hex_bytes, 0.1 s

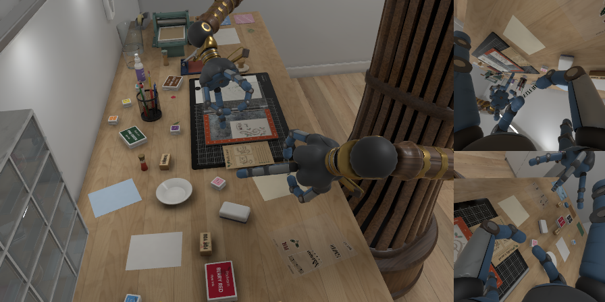R -3 629 935, 37 59 -72, -89 -2 -46, 24, tips 0 -22 163, 142 0 160, 0 22 162, -141 0 162. L 125 635 690, -44 64 63, 11 74 -67, 41, tips 0 32 163, 138 0 164, 0 -29 163, -137 0 166. Base. Camera 809, -3 64 77, 100 5 0

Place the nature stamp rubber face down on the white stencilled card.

8A285D88C807925771DFD8008008008008008008008008008008008007927478A694C7A77F2CE88008008008118007FC800800800800800800800800800
